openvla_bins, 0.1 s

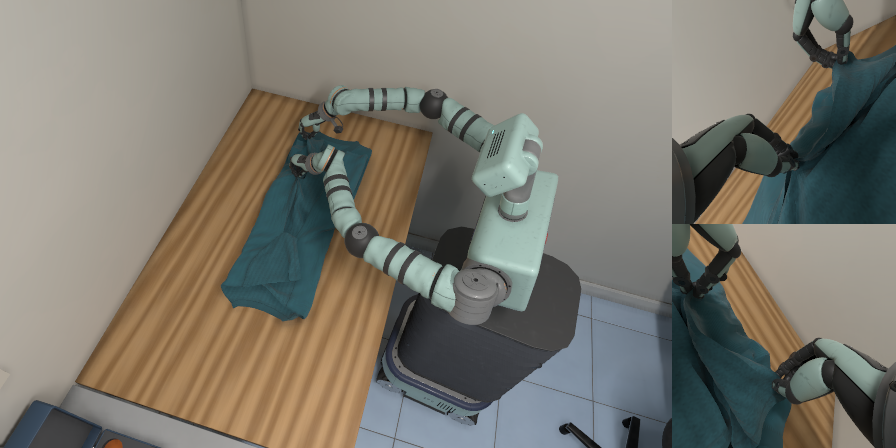R -93 -300 1592, -9 50 86, -99 -13 -3, 0, tips 13 37 102, 17 48 105, 3 46 104. L -125 -166 1517, -20 47 86, 83 55 -10, 0, tips 13 -32 105, 19 -41 105, 6 -41 107. Base. Camera 2061, 5 -55 -83

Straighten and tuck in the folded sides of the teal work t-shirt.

128 128 128 128 128 128 0 128 128 128 128 128 128 128 128 128 127 129 130 129 126 129 0 128 128 128 128 128 128 128 128 128 128 128 128
